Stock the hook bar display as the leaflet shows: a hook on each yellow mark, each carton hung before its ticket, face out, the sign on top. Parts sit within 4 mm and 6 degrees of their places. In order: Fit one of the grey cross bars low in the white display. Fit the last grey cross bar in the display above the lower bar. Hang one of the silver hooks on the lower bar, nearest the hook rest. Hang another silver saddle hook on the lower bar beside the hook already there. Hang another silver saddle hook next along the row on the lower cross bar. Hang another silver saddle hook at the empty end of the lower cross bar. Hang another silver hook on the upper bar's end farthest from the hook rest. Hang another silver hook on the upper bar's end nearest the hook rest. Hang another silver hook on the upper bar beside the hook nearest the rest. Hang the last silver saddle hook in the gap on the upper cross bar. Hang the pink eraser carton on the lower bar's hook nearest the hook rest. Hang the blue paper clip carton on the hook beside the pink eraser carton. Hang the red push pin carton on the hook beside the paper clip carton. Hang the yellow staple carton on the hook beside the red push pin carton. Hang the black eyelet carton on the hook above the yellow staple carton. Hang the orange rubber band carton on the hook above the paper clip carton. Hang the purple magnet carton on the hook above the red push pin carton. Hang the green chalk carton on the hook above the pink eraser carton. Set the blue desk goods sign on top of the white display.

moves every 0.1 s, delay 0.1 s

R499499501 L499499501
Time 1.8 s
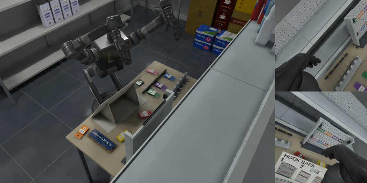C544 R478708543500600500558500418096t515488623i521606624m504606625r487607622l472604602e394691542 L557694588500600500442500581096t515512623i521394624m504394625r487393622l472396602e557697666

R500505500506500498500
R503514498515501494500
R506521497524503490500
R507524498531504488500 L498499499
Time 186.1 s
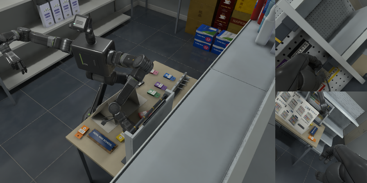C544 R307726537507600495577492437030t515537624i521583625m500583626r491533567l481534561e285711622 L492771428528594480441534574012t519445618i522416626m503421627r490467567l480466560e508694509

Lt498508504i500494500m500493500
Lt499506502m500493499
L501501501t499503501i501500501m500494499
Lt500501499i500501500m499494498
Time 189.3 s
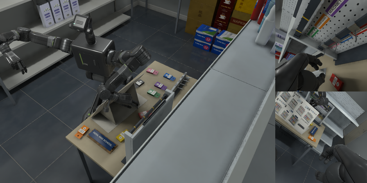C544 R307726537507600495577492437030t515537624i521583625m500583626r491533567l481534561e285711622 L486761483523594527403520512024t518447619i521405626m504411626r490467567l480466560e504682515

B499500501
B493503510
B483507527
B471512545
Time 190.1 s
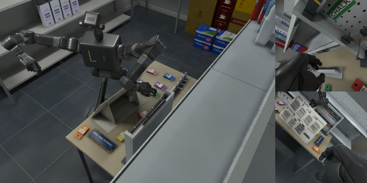C544 R334725532507600496588492453030t515537624i521583625m500583626r491533567l481534561e294711612 L520761512516594531402519493024t518447619i521405626m504411626r490467567l480466560e529682543

B484507525
hold
hold
hold
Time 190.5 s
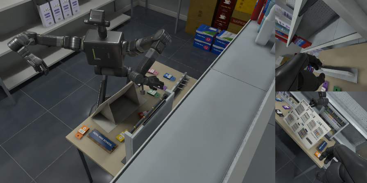C544 R343726530507600496591492459030t515537624i521583625m500583626r491533567l481534561e300711607 L530761523515594532403520487024t518447619i521405626m504411626r490467567l480466560e539682558

hold
hold
hold
hold
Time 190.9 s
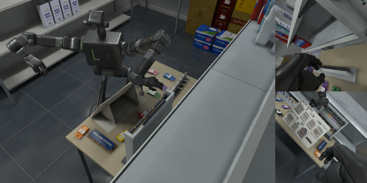C544 R342726530508600497591492458030t515537624i521583625m500583626r491533567l481534561e300711607 L529761522515593532403520487024t518447619i521405626m504411626r490467567l480466560e538682557

hold
L500500500
hold
hold
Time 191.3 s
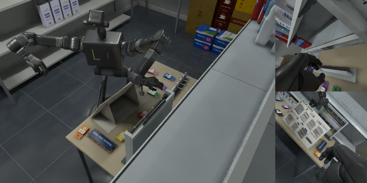C544 R342726530508600497591492458030t515537624i521583625m500583626r491533567l481534561e300711607 L529761523515593532403520487024t518447619i521405626m504411626r490467567l480466560e539682558

L504507508501495498500
L507516516502490497500
L510525523503485495500
L512528526504483495500
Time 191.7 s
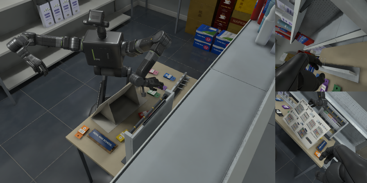C544 R342726530508600497591492458030t515537624i521583625m500583626r491533567l481534561e300711607 L531765526515593535405523479024t518447619i521405626m504411626r490467567l480466560e539683557

L512529528505481494500
L512527528504481494500
L512524528504481495500
L512522527504481495500
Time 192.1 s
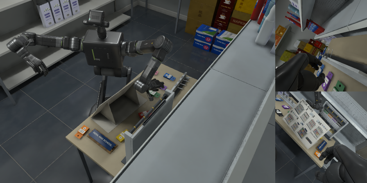C544 R342726530508600497591492458030t515537624i521583625m500583626r491533567l481534561e300711607 L535776538512589544415532457024t518447619i521405626m504411626r490467567l480466560e541689553

L512521526504480495500
L512519525504481496500e503508497
L512517525504481496500e503506499
L512514524503480496500e506507502
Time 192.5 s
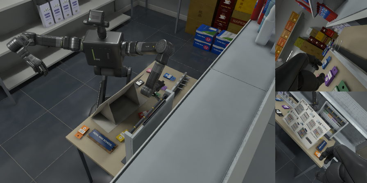C544 R342726530508600497591492458030t515537624i521583625m500583626r491533567l481534561e300711607 L540785548505586551432540439024t518447619i521405626m504411626r490467567l480466560e544695552

L513512522503480496500e514511508
L514510521502480497500e510507507
L514508520502480497500e506504505
L514506518501480497500e507502508
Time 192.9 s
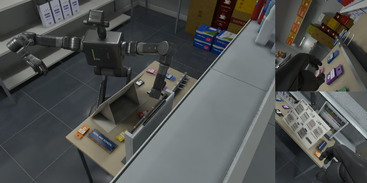C544 R342726530508600497591492458030t515537624i521583625m500583626r491533567l481534561e300711607 L544790557494584554453546424024t518447619i521405626m504411626r490467567l480466560e548698554

L515504516501480497500
L516503516501480497500
L518501514500480496500
L519500513500480496500
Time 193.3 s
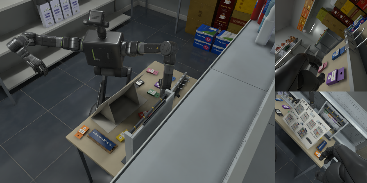C544 R342726530508600497591492458030t515537624i521583625m500583626r491533567l481534561e300711607 L550791563483584552478548415024t518447619i521405626m504411626r490467567l480466560e552700558

L519499511499480496500
L520499510499481496500
L521498508499481496500
L522497507499481496500
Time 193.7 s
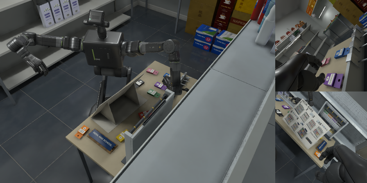C544 R342726530508600497591492458030t515537624i521583625m500583626r491533567l481534561e300711607 L558791567474585545504548412024t518447619i521405626m504411626r490467567l480466560e557701566

L522497506498480495500
L523498505498481495500
L524498504498481494500
L525498504498481494500
